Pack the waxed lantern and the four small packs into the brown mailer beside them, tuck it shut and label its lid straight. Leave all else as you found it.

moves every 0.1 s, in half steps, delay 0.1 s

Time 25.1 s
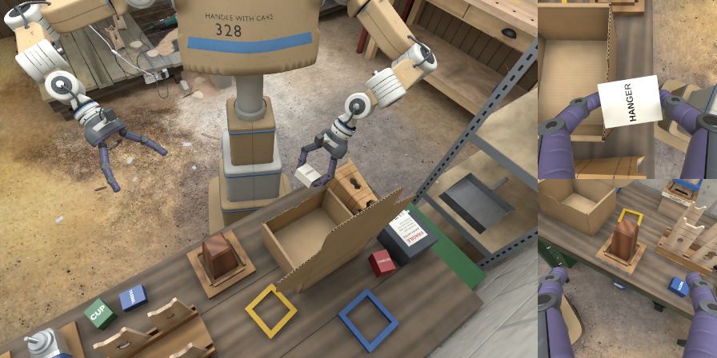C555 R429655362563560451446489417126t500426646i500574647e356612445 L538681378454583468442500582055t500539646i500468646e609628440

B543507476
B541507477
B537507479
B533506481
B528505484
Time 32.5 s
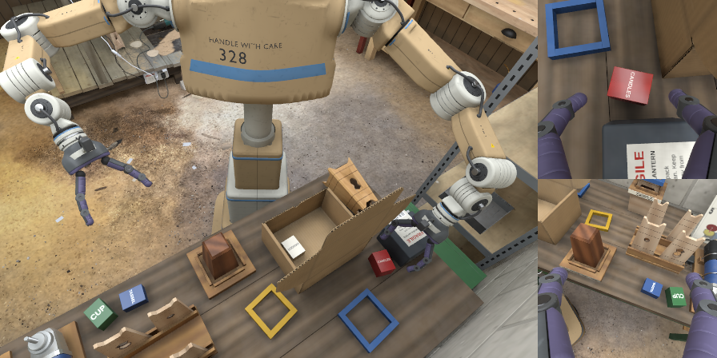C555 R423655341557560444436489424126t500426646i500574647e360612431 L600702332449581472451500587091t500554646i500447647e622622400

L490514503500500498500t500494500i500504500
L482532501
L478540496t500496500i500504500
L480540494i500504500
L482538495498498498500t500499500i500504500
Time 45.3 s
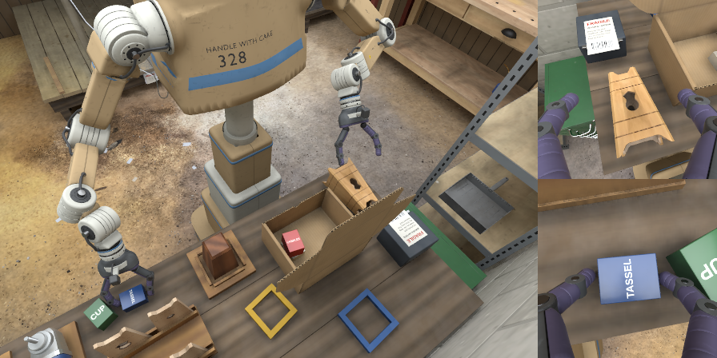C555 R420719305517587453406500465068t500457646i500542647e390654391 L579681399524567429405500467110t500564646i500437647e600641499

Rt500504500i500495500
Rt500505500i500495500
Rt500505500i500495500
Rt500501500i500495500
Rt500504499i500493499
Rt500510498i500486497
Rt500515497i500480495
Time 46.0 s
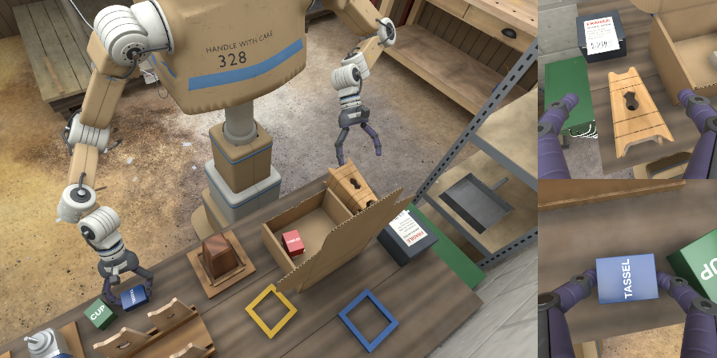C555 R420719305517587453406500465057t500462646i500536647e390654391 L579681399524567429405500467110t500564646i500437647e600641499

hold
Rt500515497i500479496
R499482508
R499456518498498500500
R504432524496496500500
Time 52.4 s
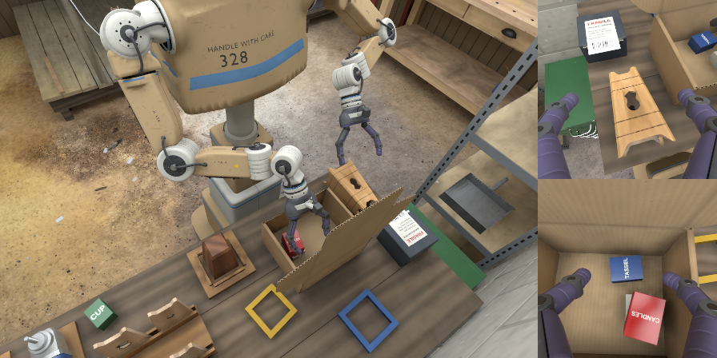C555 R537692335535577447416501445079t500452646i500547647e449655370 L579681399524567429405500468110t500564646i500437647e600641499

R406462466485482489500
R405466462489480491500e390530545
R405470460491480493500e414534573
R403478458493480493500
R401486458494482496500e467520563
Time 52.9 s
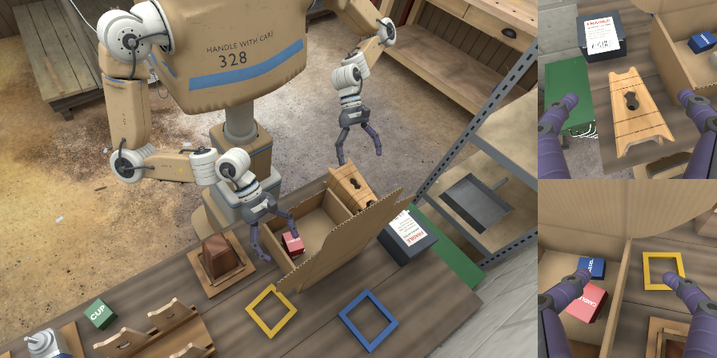C555 R514682326551567446427501432079t500452646i500547647e421660376 L579681399524566429405500467110t500564646i500437647e600641499

R398494466496488498500e458500525
R392494469498492498500e432484500
R392494473498494498500e417472489
R392496473500494500500e415464489
R396498473
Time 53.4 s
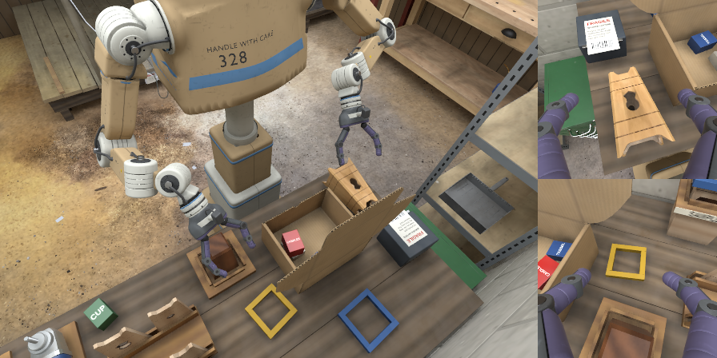C555 R487680317559563449435500424079t500452646i500547647e405660384 L579681399524567429405500467110t500564646i500437647e600641499

R398500476502498502500
R395502479504502502500
R393504483504506504500
R391508487504508504500
R391512489505510506500
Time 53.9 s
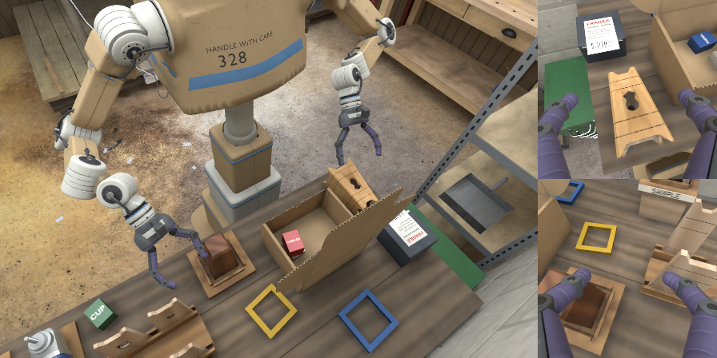C555 R459681311558565451435500424079t500452646i500547647e386650386 L579681399524567429405500467110t500564646i500437647e600641499

R391514489505512506500
R393518487507514509500
R395520487507516509500
R395522489509518511500
R395526489511518511500
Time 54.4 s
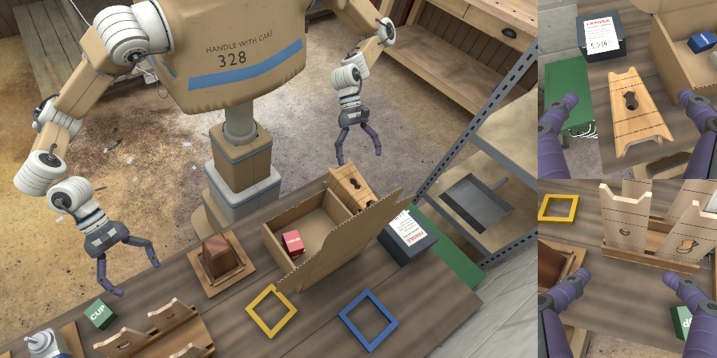C555 R430686307549571449427501432079t500452646i500547647e376643392 L578681399524567429405500467110t500564646i500437647e600641499

R399530488511518511500
R403540484511520511500
R417546479511520511500
R442550477509516509500
R468548477506508504500
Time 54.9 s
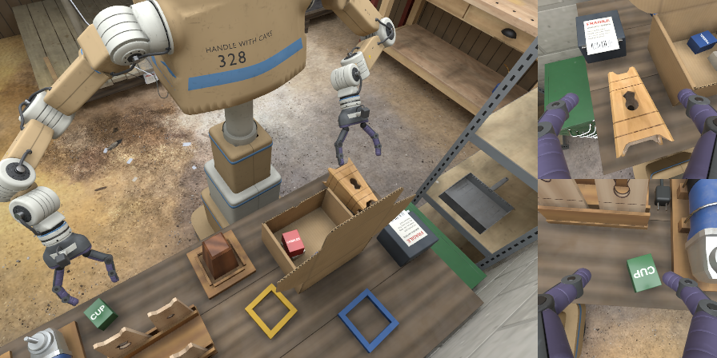C555 R403696302534580450416501445079t500452646i500547647e372638391 L578681399524567429405500467110t500564646i500437647e600641499

R489530489504504502500
R498510498
hold
hold
hold
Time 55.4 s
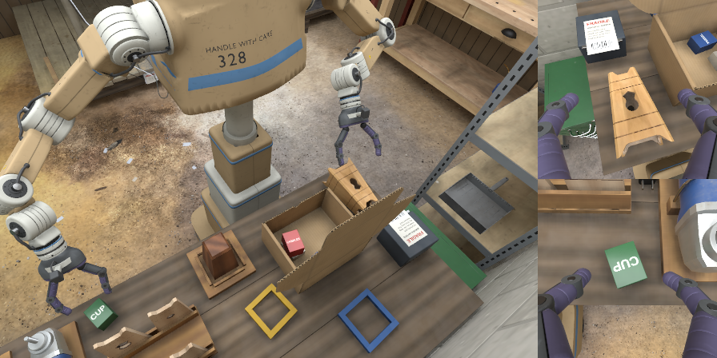C555 R398704299530582451414501449079t500452646i500547647e374639387 L578681399524567429405500467110t500564646i500437647e600641499

hold
R502496502
R506494502
hold
hold
hold
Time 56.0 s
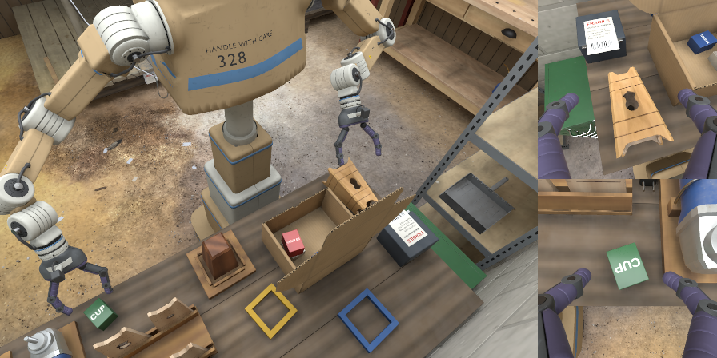C555 R399704299530582451414501449079t500452646i500547647e374639387 L578681399524567429405500467110t500564646i500437647e600641499

R504516498498500502500t500506500i500495500
R511534491498502502500
R513540487i500495500
R511538489t500504500i500495500
R509536489t500504500i500495500
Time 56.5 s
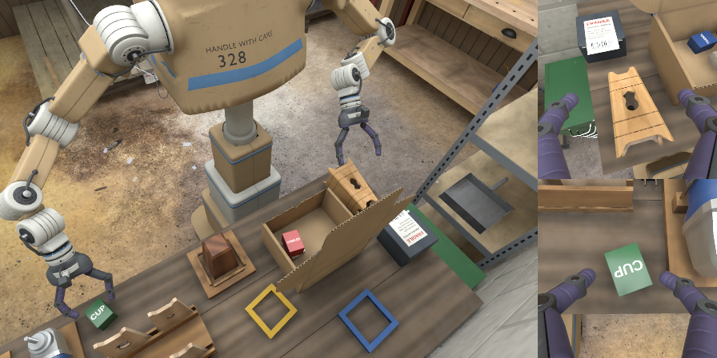C555 R400710297529582451414500449069t500457646i500543647e377641385 L578681399524567429405500467110t500564646i500437647e600641499

R507530491t500505500i500495500
R504518496t500505500i500495500
Rt500505500i500495500
Rt500505500i500495500
Rt500505500i500495500
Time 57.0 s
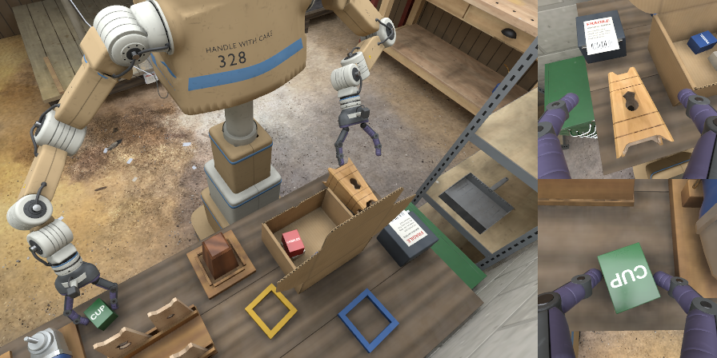C555 R402717294529582450414500449055t500464646i500536647e381644382 L578681399524567429405500467110t500564646i500437647e600641499

R502496502t500505500i500495500
Rt500502500i500499500
Rt500504499i500492498
Rt500509497i500484496
Rt500514496i500479494
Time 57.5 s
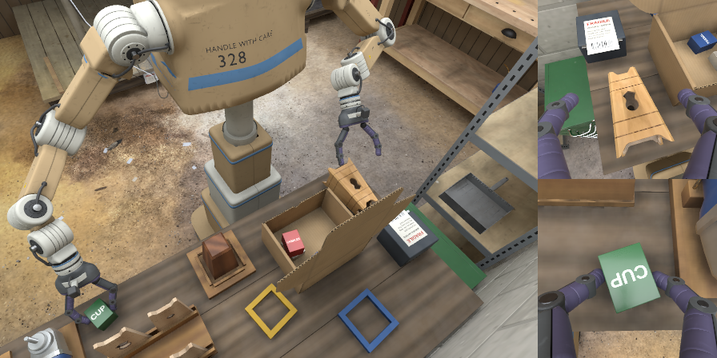C555 R402717294529582450414500449047t500469646i500532647e381644382 L578681399524567429405500467110t500564646i500437647e600641499

Ri500481495
R500492504t500514497i500481495
R499470512498502500500
R502444522
R515424533496498498500
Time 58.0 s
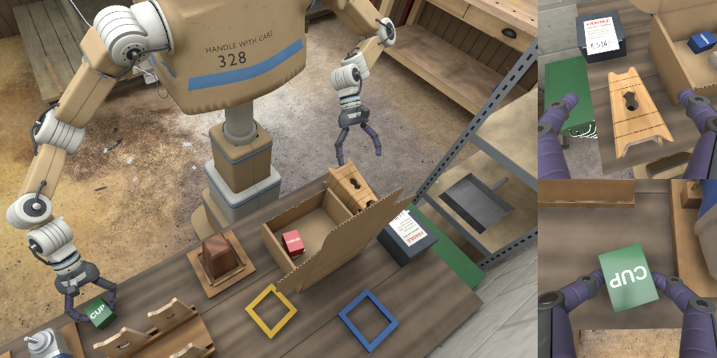C555 R402715295529582450413500450044t500470646i500530646e380644383 L578681399524567429405500467110t500564646i500437647e600641499

R535414535494494496500
R557416533493492493500e483492531
R574424530491492493500e492500523
R586438527489492493500e505510516
R594446526489492491500
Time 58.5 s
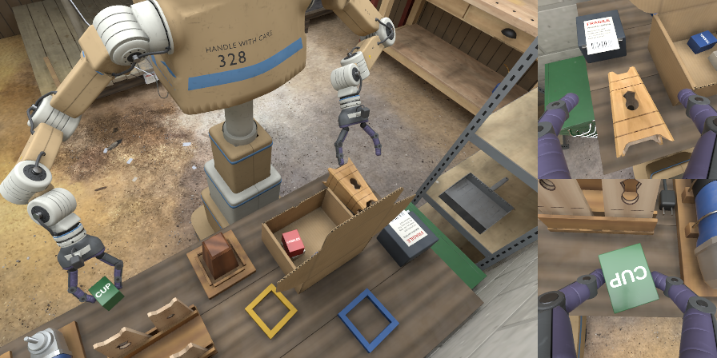C555 R413695303533578446415499447043t500470646i500530646e375642393 L578681399524567429405500467110t500564646i500437647e600641499

R596452524489492491500
R601456522491492491500
R601462522491492491500
R602466524491494493500
R602470524493496493500
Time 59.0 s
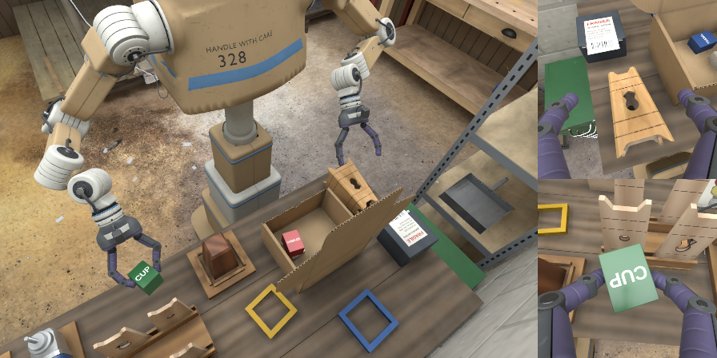C555 R439683309542570442419500441043t500470646i500530646e380647393 L579681399524567429405500467110t500564646i500437647e600641498

R604472525495496494500
R602476524494498496500
R604480527494498496500
R604482527496500496500
R606484527498502498500
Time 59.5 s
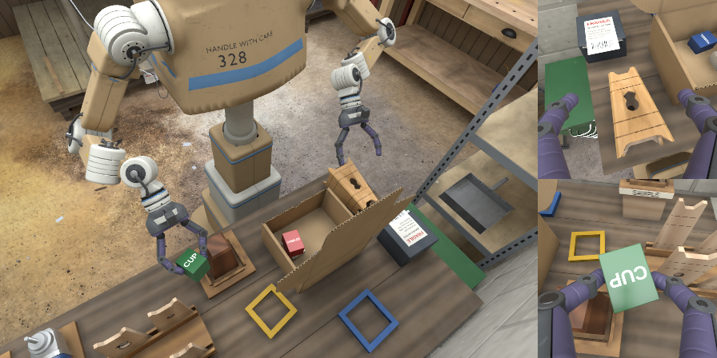C555 R467677314546564439420499440043t500470646i500530646e394656387 L579681399524567429405500467110t500564646i500437647e600641498

R602488524500504500500
R604488523502504500500
R598492524504504500500e522476424
R594498524504506502500e523454392
R589506521506508504500e556458402
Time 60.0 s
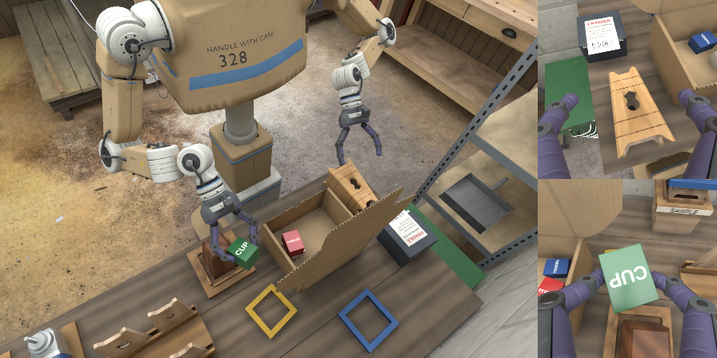C555 R496674321544565438418500442043t500470646i500530646e412660378 L579681399524567429405500467110t500564646i500437647e600641499

R597510522508510505500e596470430
R604514527510510505500e617484466
R606518529511510507500
R600528526513508507500
R595542522513506507500
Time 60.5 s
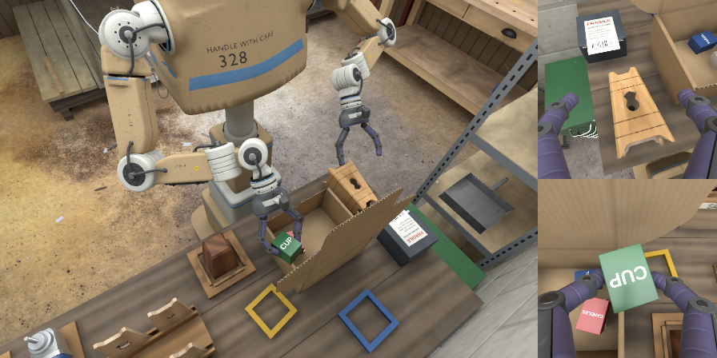C555 R522678326534572439413499451043t500470646i500530646e437652362 L579681399524567429405500467110t500564646i500437647e600641499

R577560516514502505500e586496533
R559578511514498505500
R536588507512496503500
R516586501508494501500
R502574498504494500500
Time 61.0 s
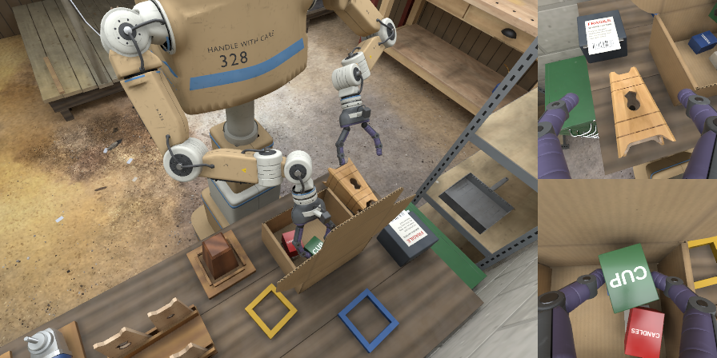C555 R542696330527580447412499453043t500470646i500530646e458650369 L579681399524567429405500467110t500564646i500437647e600641499

R498554498502494500500
R496534500
hold
hold
hold
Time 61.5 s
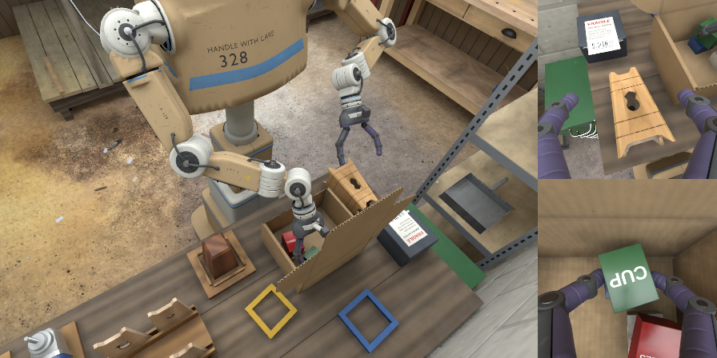C555 R543709329528582450413499450043t500470646i500530646e460651372 L579681399524567429405500467110t500564646i500437647e600641499

hold
hold
R496498500
R492498501
R492498501
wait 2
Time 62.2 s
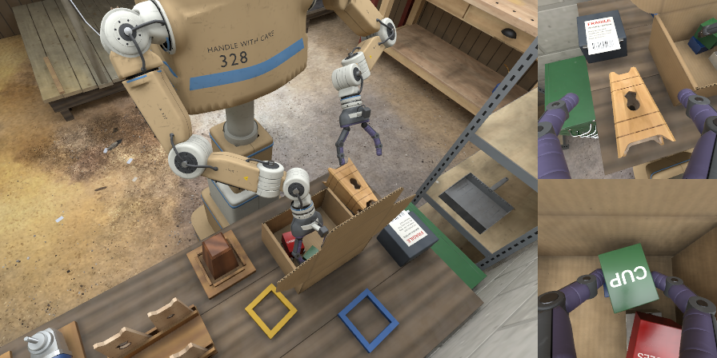C555 R543709329529582450414500450043t500470646i500530646e459651372 L579681399524567429405500467110t500564646i500437647e600641499

Rt500509498i500489498 Lt500495501i500504500
R496496502t500501500i500498500
Rt500498500i500502500 Lt500497500i500501500
R496492502t500496500i500503500 Lt500497500i500505501
R495476508500498500500t500492500i500507500 Lt500499500i500502500
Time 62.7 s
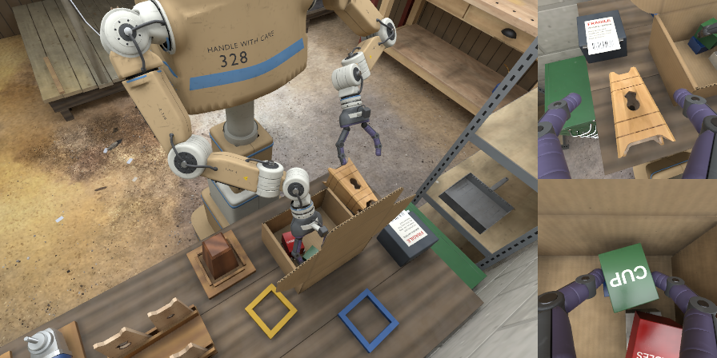C555 R543709329529582450414500450047t500468646i500532646e459651372 L579681399524567429405500467103t500559646i500440647e600641499

R497460516498496498500t500489500i500511500 L494500502t500498501i500507501
R504444522492488495500 L492510499506494502500t500502500i500499500
R510438527489478491500i500505500 L488520497510490505500t500496500i500506500e476532476
R504442524487472489500 L487524493512488505500t500500499i500497499e436568477
R494452520487468489500e454504478 L488530497514484505500i500497499e397590483
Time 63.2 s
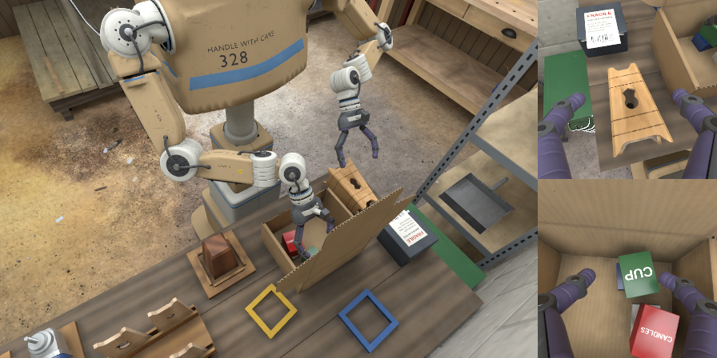C555 R544696335538577449420500440069t500457646i500543646e455652370 L578683398526570433407499463094t500556647i500446647e597644496

R483462515489468489500e443506481 L490534501516484505500e391578483
R471466510489468489500 L490534499517484507500t500501500e415554481
R463468505491466487500 L490532495516484505500e452526474
R457468505491466485500 L492532495514486505500e480512470
R452468502491468485500 L495530494510490503500
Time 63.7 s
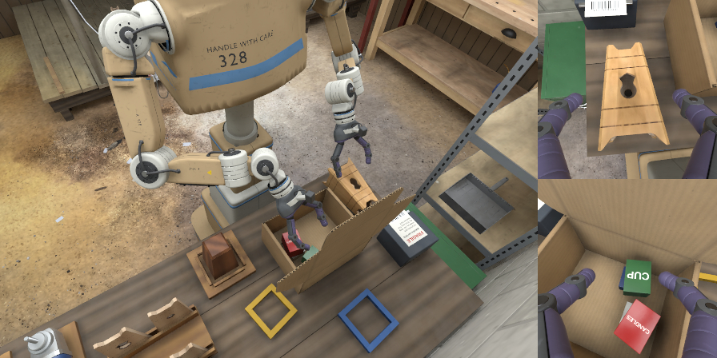C555 R539687338560567457442500419070t500456646i500543646e438655366 L576693398530580448413499450100t500558646i500442647e576660492

R444466499491468485500 L498530494506492502500
R438466499493468485500 L500528496504496502500
R430460496493468483500 L500528498
R420454491495468484500 L500526496e520490496
R417446485497470486500 L500526496500500500500e516492497
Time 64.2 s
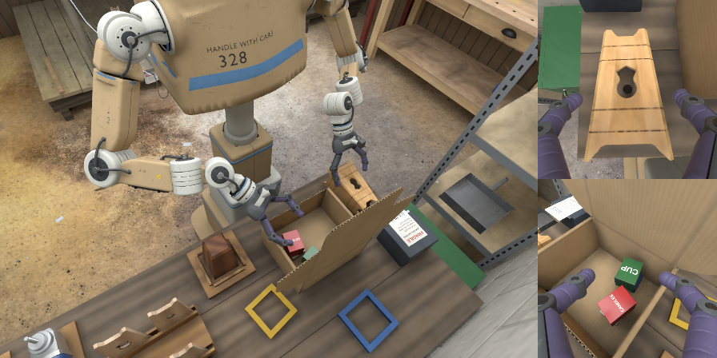C555 R523677337579554472467500406070t500456646i500543646e414652364 L576701396530583453416500446100t500558646i500442647e580659487

R417438479499476488500 L500528496
R424434474499482492500 L502526496
R438440473500488494500 L504522498
R452446474 L504520500e500500498
R473466486 L502512500
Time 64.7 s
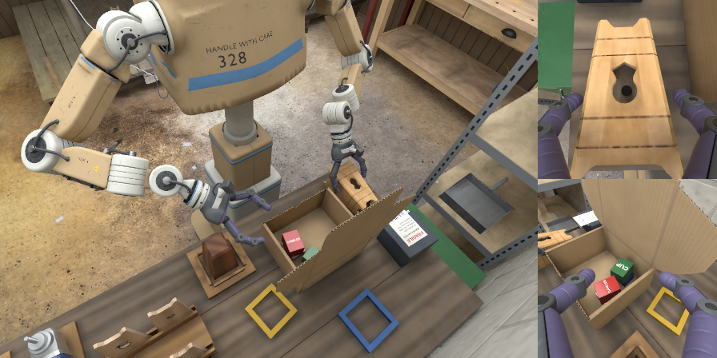C555 R504661331587547486484500401070t500456646i500543646e391635358 L577709394531583453416500446100t500558646i500442647e584656485

L500504502
R500496500
hold
Lt500494500i500505500
hold
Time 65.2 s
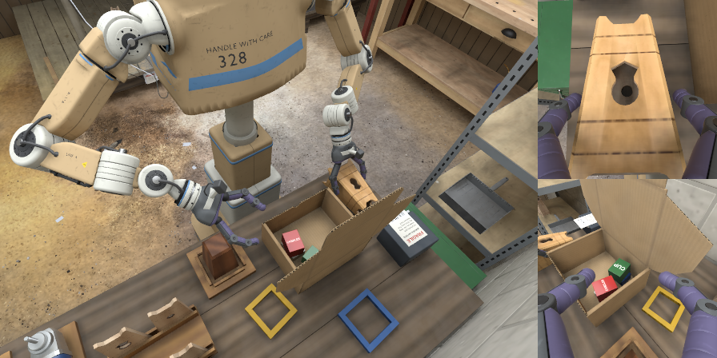C555 R502659330587547486484501401070t500456646i500543646e388630358 L577710394530583453416500446100t500558646i500442647e583657485

Li500505500
Li500505500
Lt500499500i500505500
Lt500498500i500505500
Lt500497500i500505500
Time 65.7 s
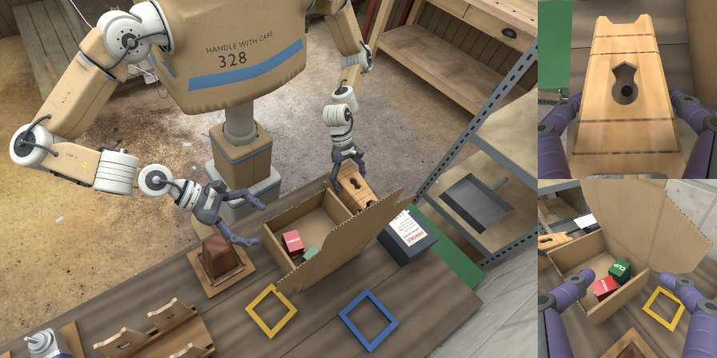C555 R502659330587547486484501401070t500456646i500543646e388630358 L577710394530583453416500446086t500552646i500450646e583657485

Lt500496500i500505500
Li500500501
Lt500497500i500499500
Lt500497500
Lt500501500
Lt500494500i500511500
Lt500487499i500522498
Lt500481498i500529496
hold
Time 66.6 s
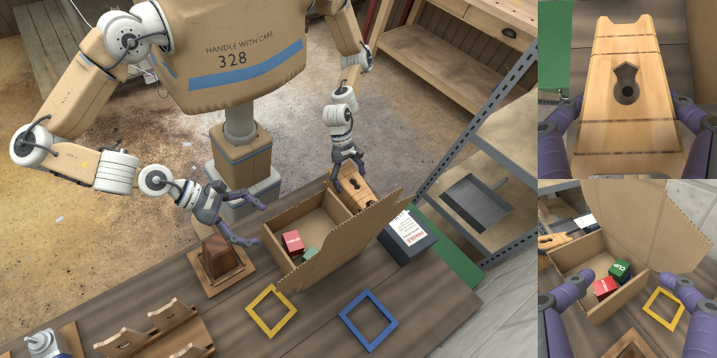C555 R502659330587547486484501401070t500456646i500543646e388630358 L577710394530583453416500446075t500546646i500455647e583657485

Lt500480498i500529496
Li500529495
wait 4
L500496504
hold
hold
hold
Rt500512500i500488500 L500474502
L502446502498500500500
Rt500512500i500488500 L500420500
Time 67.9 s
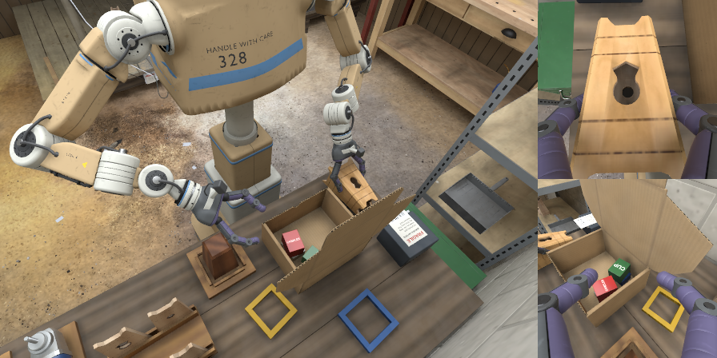C555 R502659330587547486484501401065t500459646i500540647e388630358 L577708394530583453416500446075t500546646i500455647e583657486

R503494506t500511500i500488500 L496402496496498498500
R527480510499498492500t500504499i500495499 L489396485494496496500e469514465
R557466517497498484500t500504500i500496500 L482400472494496496500e491500439
R577456520496498480500t500504499i500495499 L472416452494498496500e501492418
R582450523496498478500t500509498i500488497 L461436437494500496500
